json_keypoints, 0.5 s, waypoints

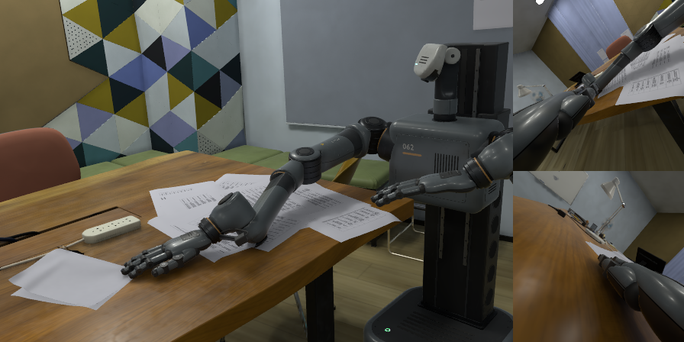R 883 -224 713, 36 -11 -93, 85 -37 38, 28, tips 58 103 74, 33 142 96, 6 153 101, -22 144 97. L 498 166 839, 15 -28 -95, -50 80 -32, 28, tips 57 -103 74, 33 -142 97, 6 -153 101, -22 -144 96. Camera 1401 624 1258, -66 -70 -29, -71 70 -7
{"right": {"points": [839.8, -209.8, 823.8, 862.4, -214.7, 703.6, 903.6, -232.4, 721.8], "thumb": [58.1, 103.0, 73.9], "index": [33.3, 142.4, 96.1], "middle": [5.6, 153.4, 100.9], "ring": [-21.9, 144.3, 96.7]}, "left": {"points": [480.3, 199.7, 953.1, 486.2, 185.5, 831.7, 510.5, 146.9, 846.9], "thumb": [57.4, -103.0, 73.9], "index": [33.3, -142.5, 96.8], "middle": [5.6, -152.7, 101.5], "ring": [-21.9, -144.0, 96.5]}}

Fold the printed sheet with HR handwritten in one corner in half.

{"right": {"points": [841.5, -212.2, 817.3, 862.3, -215.4, 697.0, 900.8, -232.5, 712.5], "thumb": [58.2, 103.0, 73.8], "index": [33.3, 142.3, 96.2], "middle": [5.6, 145.5, 108.8], "ring": [-20.9, 138.5, 102.4]}, "left": {"points": [481.6, 199.1, 952.5, 487.5, 184.8, 831.2, 511.5, 146.7, 846.1], "thumb": [58.2, -103.2, 73.9], "index": [33.2, -142.3, 96.5], "middle": [5.6, -152.2, 101.8]}}
